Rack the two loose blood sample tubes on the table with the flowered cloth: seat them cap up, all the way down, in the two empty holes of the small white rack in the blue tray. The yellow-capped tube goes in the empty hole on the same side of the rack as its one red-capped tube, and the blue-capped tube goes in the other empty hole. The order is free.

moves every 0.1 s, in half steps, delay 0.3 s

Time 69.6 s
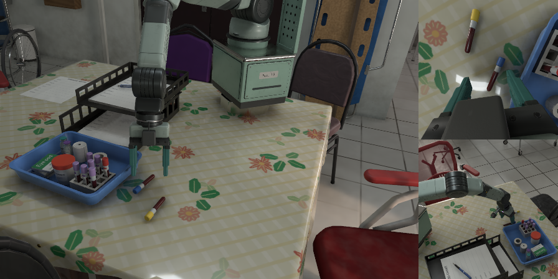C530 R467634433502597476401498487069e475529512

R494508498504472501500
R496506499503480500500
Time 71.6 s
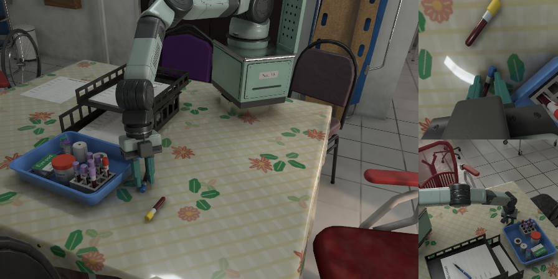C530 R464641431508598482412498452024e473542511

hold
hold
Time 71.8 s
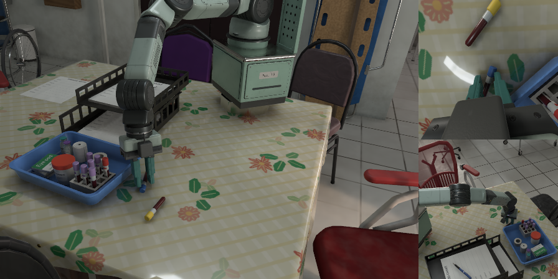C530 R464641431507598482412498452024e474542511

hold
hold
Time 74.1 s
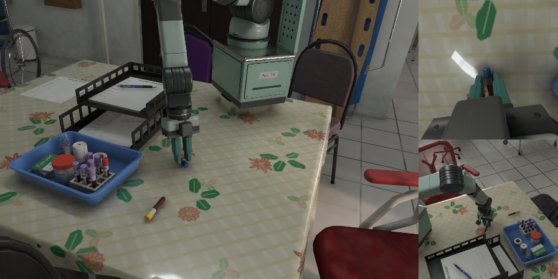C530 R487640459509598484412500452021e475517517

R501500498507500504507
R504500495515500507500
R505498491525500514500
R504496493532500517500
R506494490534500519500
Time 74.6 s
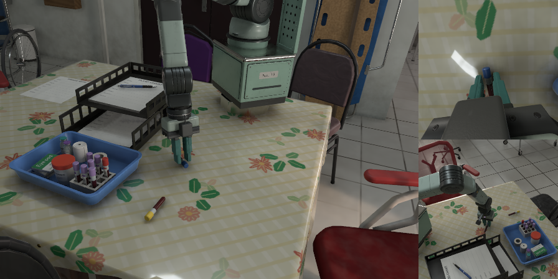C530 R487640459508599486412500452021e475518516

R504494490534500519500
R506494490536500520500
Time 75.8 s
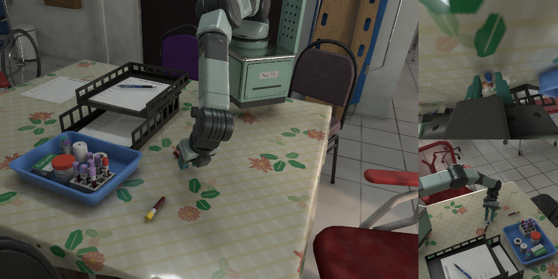C530 R490639453471580553412501452028e509545489

hold
R496502505
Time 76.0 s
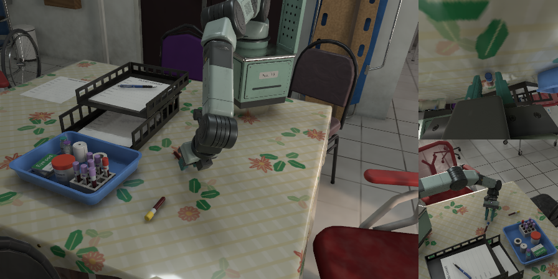C530 R490639453469577556412500452028e511549488

R495504509
R494506513
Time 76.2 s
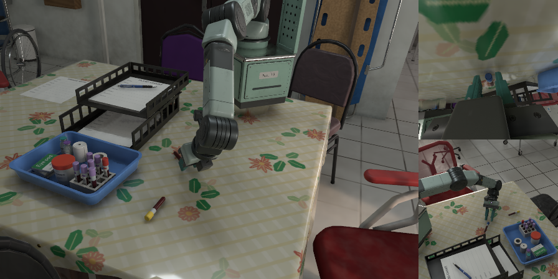C530 R491639453469577557412500452028e511549488

R494506513
R492506512
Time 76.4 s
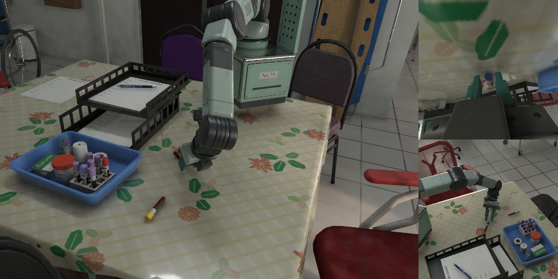C530 R490639454469577557412500452028e511549488

R495506509
R498504506
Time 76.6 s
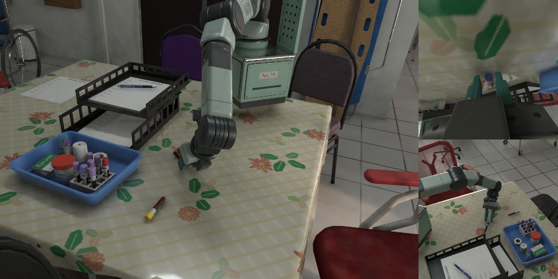C530 R489640455469577556412500452028e510548488

hold
hold
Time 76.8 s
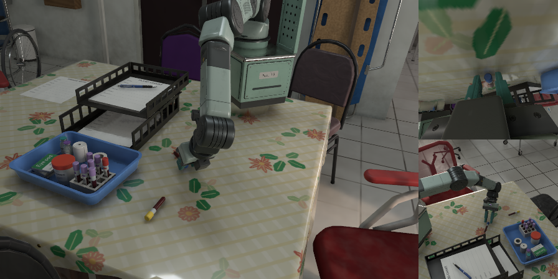C530 R489641456469577556412500452028e509547488

R500500500500500500472
hold
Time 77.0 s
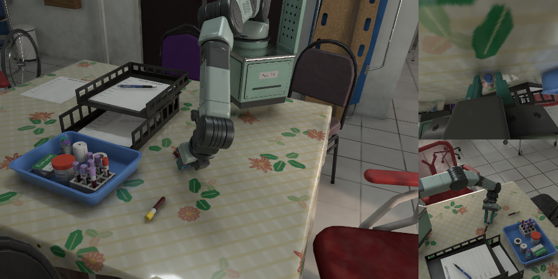C530 R489641457469577556412500452028e509547489

hold
hold
hold
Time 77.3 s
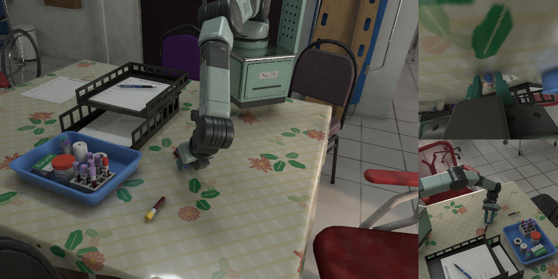C530 R489641457469577556412500452028e509547489

hold
R497488500496502499500
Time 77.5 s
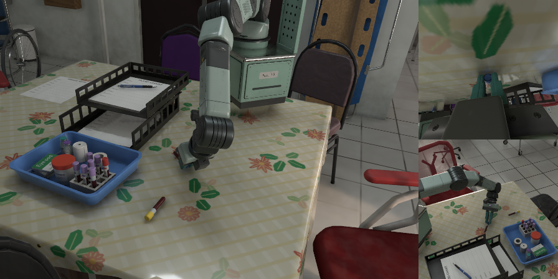C530 R489641457469577556412500452013e509547489

R496476499490504499500
R491464495482508500500e470440516
R488456492474512499500
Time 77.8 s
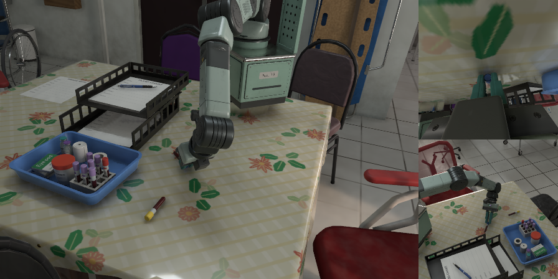C530 R489641457469577556412500452013e509547489

R482450490470514498500
R481452489467516498500
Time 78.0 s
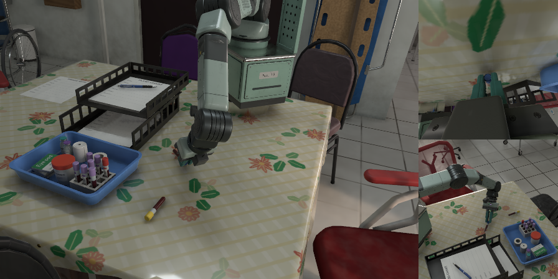C530 R488638456470579553411498454013e507542489

R475454489467516498500
R471454488466516497500
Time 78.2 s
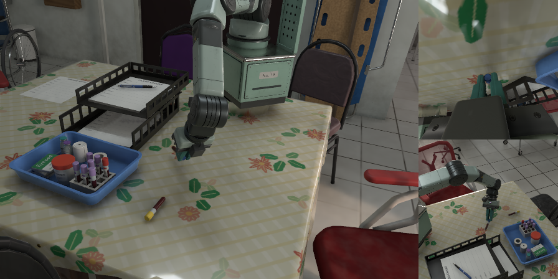C530 R486633455473585546409493458013e503534492

R468456488466516497500
R465458486466516500500
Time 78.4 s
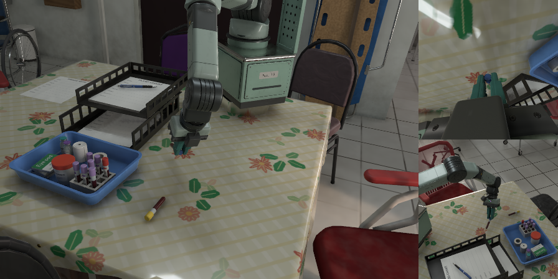C530 R484628454476590537407489465013e500526495

R462462486467514498500
R459462486466514497500
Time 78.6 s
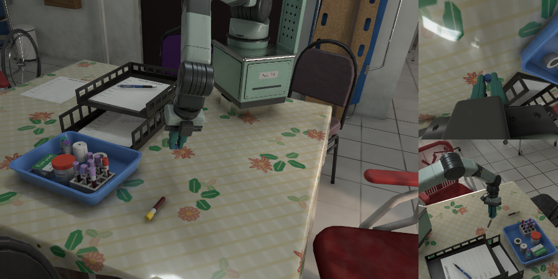C530 R481623453479594526405486472013e496518500

R459464486466516497500
R458464485466516500500
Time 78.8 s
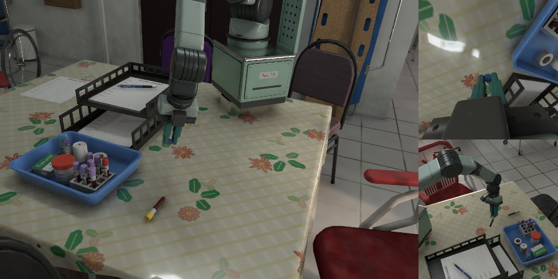C530 R477619451480597515404483479013e494512504

R455466485466516500500
R453468484466514500500
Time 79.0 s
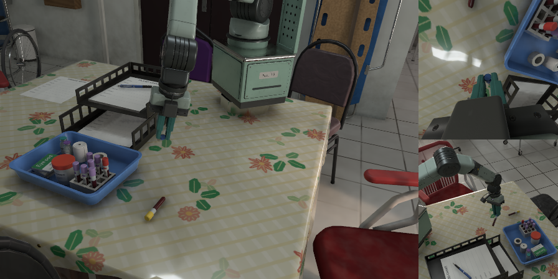C530 R473615450482598504403482486013e491507509

R451470484464514498500
R449470485466516497500
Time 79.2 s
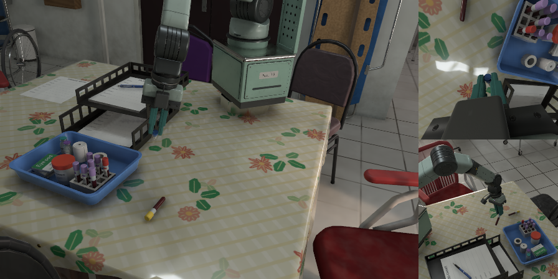C530 R468611448482598493402481495013e489502514

R449474485467516498500
R448476484466516500500
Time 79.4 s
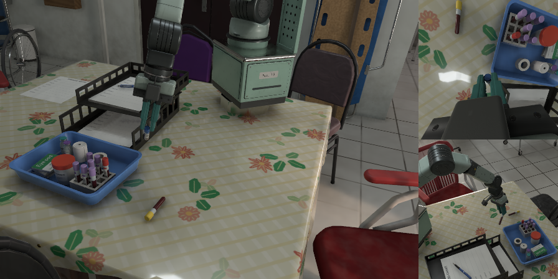C530 R463608447481596482402481502013e487499517

R448478484466514500500
R445478484464514498500
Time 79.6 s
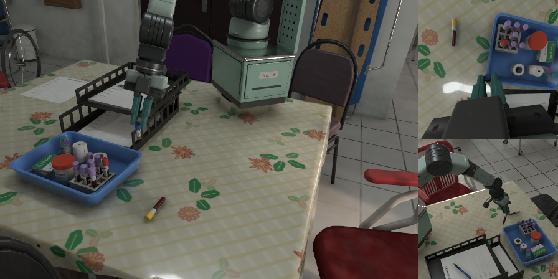C530 R458604445481594471402483511013e485497521

R445482484466516497500
R445484484467516498500
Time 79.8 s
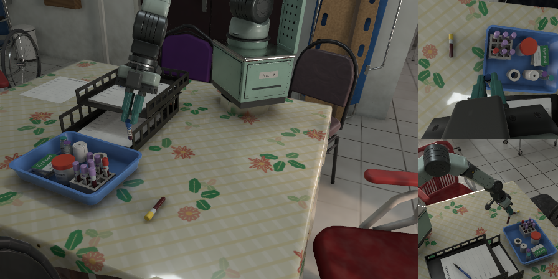C530 R452602443479589460403485518013e484496524

R444488486466514500500
R445490487466514500500
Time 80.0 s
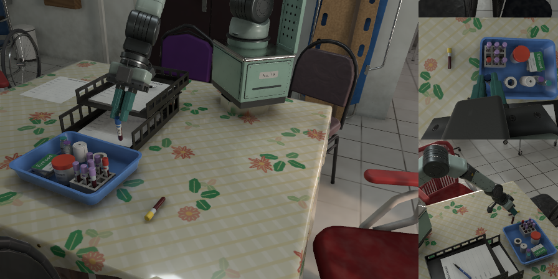C530 R446600441477584450404489525013e482495526

R454492489473512501500
R467494493482510500500e502510489
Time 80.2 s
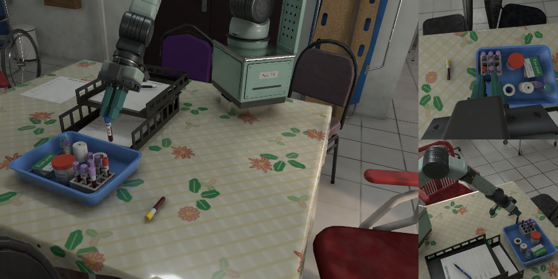C530 R440598440475578442405493532013e481496527

R481498497e502506491
hold
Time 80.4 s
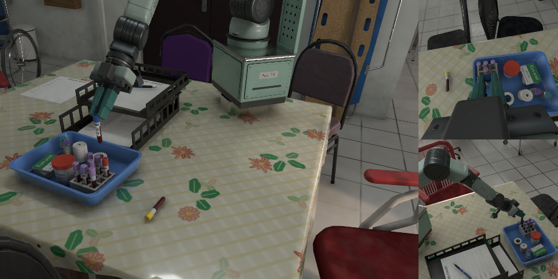C530 R434597439472570435407498537013e480497526

hold
hold
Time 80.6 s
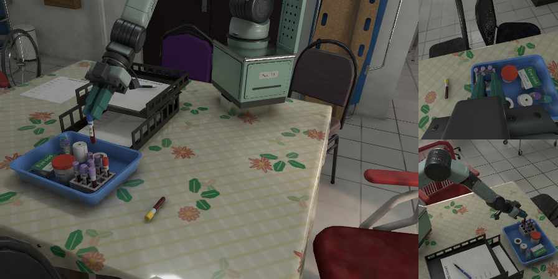C530 R431597438470566432408500540013e480498525

R498502490498500499500
R493502481
R488508471
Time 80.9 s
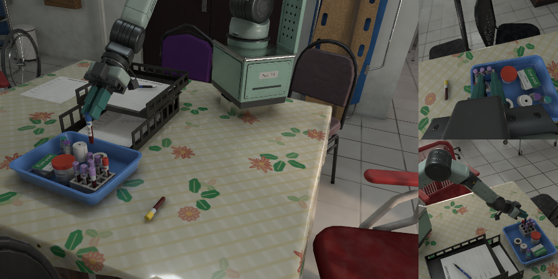C530 R431597438470566432408500540013e480499525

R485514466498498499500
R486528470
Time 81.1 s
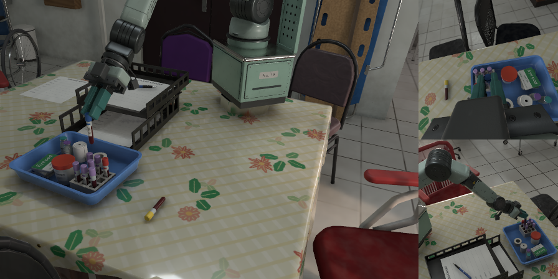C530 R431597437470566431408500540013e480499525

R490540478
R498550487500500500500
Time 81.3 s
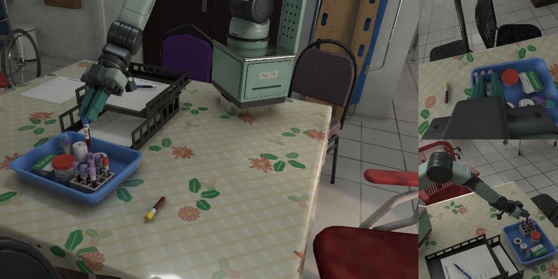C530 R430598434470566431408501540013e478502524

R498556496
R498552499
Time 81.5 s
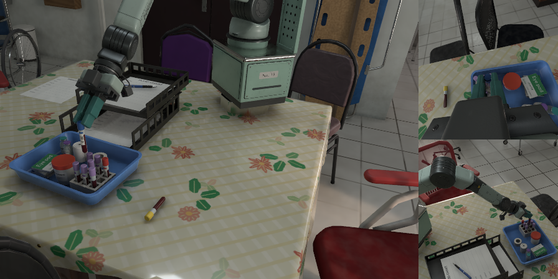C530 R428600431471566431408501539013e475507524

R500546500
R500538500
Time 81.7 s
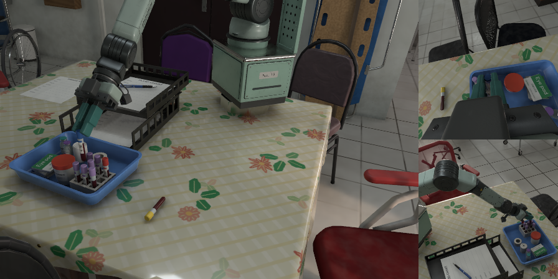C530 R428606429471566431408502539013e475511521

R499530502
R500520500
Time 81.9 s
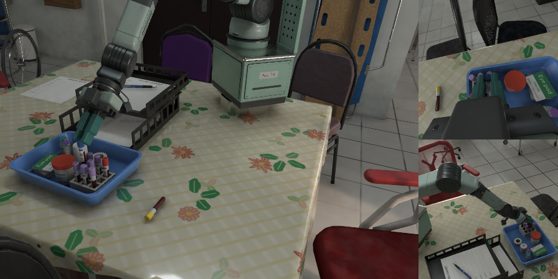C530 R428611429471566431408502539013e474515519

R500512500
R500506500
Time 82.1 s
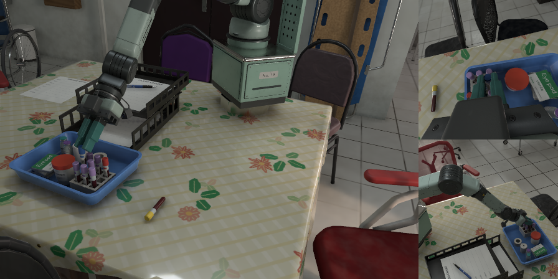C530 R428616429471566431408501539013e474518517

R500502500
hold
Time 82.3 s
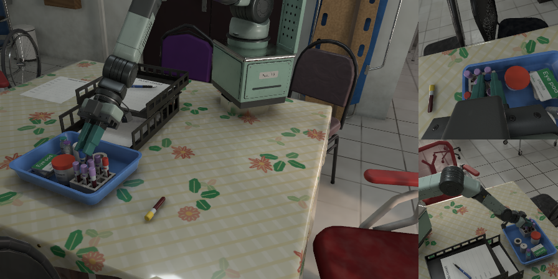C530 R427618429471566431408501539013e474519517

hold
R500500500500500500514
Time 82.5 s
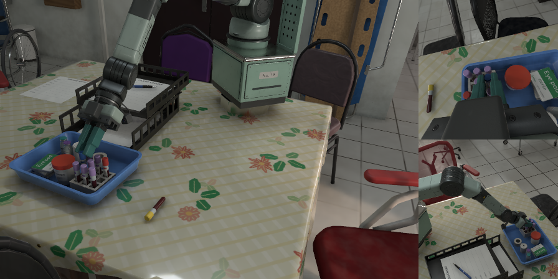C530 R427619429471566431408501539013e474520516

R500500500500500500505
hold
hold
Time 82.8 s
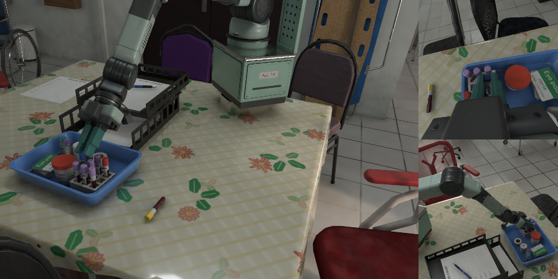C530 R428619429471566431408501539013e474520516

hold
hold
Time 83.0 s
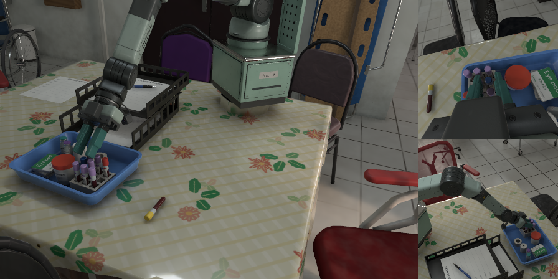C530 R428619429471566431408501539019e474520516

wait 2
R504486501501500498500
R514472499504500498514
R535460490508500497500
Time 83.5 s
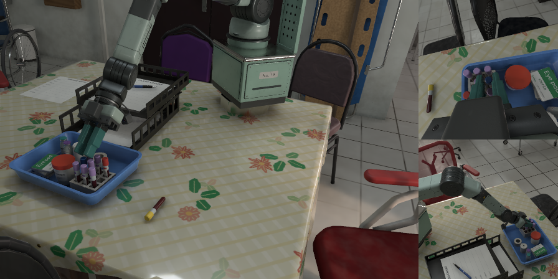C530 R428619429471566431408501539018e474520516

R559458480515498495527
R581472470519498493500
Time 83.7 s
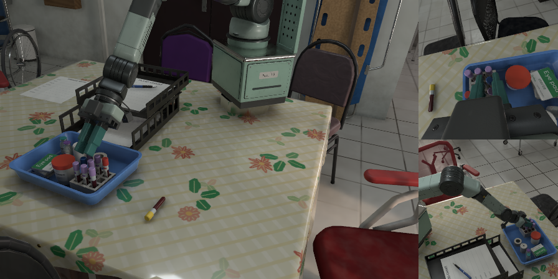C530 R428617429471567431408502540018e474519517

R594496462522498493512
R598520457523498491500
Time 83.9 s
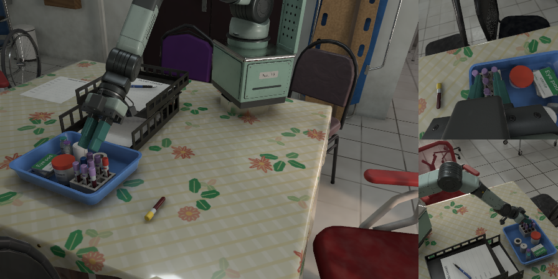C530 R433612428473569433408502539029e476515517

R595534458523498491500
R591550459523498491500
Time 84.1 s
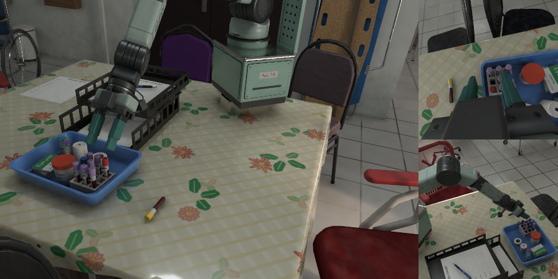C530 R442610424475575439408501539049e481511515

R588562459523498491500
R574574466523498491500e521576457
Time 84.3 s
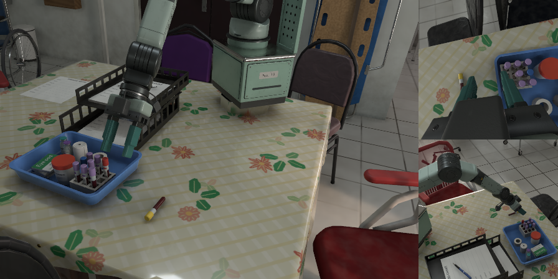C530 R452613420478581445408501538048e486511510

R563578473521498491500e517584462
R538566483514500496500e512568474
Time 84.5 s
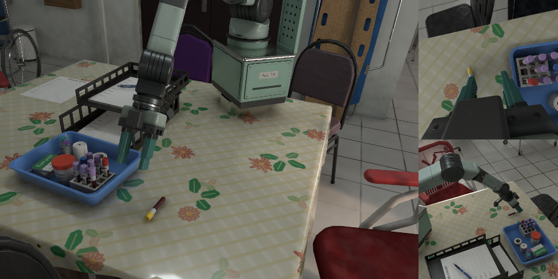C530 R462619415481586453407500537048e490515505

R525548490508500497500e510550482
R510524495
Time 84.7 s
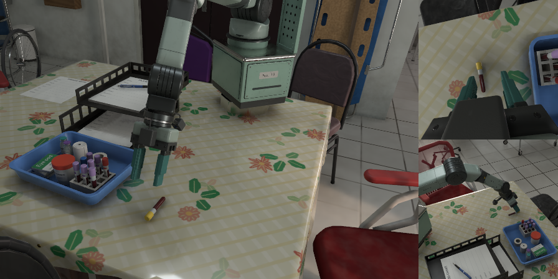C530 R470627412484590460407500537048e493523500

hold
hold
